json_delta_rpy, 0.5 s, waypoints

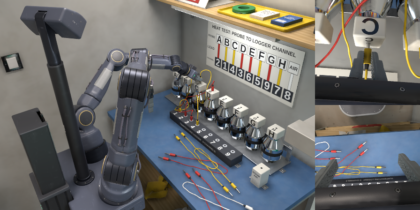R 307 33 346, 0 0 -100, 0 100 0, 110. L 785 216 240, 75 -1 -66, 2 100 0, 13. Base. Camera -215 -931 1030, 44 72 -54, 83 -55 -5

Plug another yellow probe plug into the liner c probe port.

{"right": {"position": {"x": -0.2, "y": -0.1, "z": 0.2}, "rotation": {"roll": 0.0, "pitch": 0.1, "yaw": 0.0}}, "left": {"position": {"x": -0.8, "y": -0.8, "z": -15.0}, "rotation": {"roll": -0.1, "pitch": 0.4, "yaw": -0.1}, "grip": 0.00}}
